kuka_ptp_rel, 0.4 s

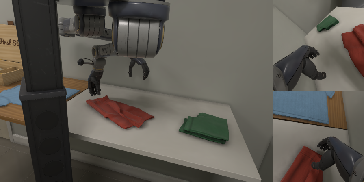R joints -64 77 -96 35 87 -61 -3, 139 353 52, 9 -37 -92, -20 90 -38, 60, tips 15 9 124, 21 85 126, 4 84 125, -12 85 122, -28 87 109. L joints 96 81 -101 108 102 -53 -43, 381 323 142, 0 0 -100, -68 73 0, 70, tips 15 -4 124, 21 -89 125, 4 -89 125, -12 -90 122, -28 -92 108. Torso joints 588. Base. Camera -119 -584 462, 45 81 -37, 89 -46 7

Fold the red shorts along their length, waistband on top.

R: PTP_REL {A1 1.86, A2 1.49, A3 0.31, A4 3.16, A5 -0.70, A6 -1.11, A7 1.84}
R: GRIP(60.2)
L: GRIP(70.1)
